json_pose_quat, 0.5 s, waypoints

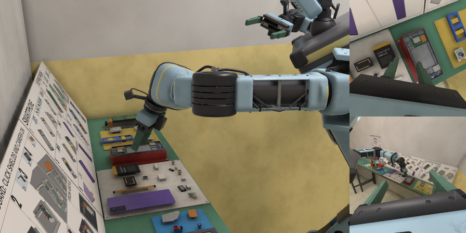R 322 -291 362, 54 84 -7, 79 -48 37, 110. L 639 169 68, 44 -4 -90, -10 -100 0, 46. Base. Camera 195 1258 501, 28 -92 -29, -96 -28 -4
{"right": {"position": [0.322, -0.291, 0.362], "rotation": [0.207, -0.565, -0.464, -0.650], "gripper": 0.110}, "left": {"position": [0.639, 0.169, 0.068], "rotation": [0.010, 0.973, -0.049, 0.226], "gripper": 0.046}, "base": [0.000, 0.000, 0.000]}

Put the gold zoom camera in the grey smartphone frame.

{"right": {"position": [0.322, -0.291, 0.361], "rotation": [0.207, -0.566, -0.464, -0.650]}, "left": {"position": [0.541, 0.208, 0.067], "rotation": [0.076, 0.919, -0.326, 0.208]}}
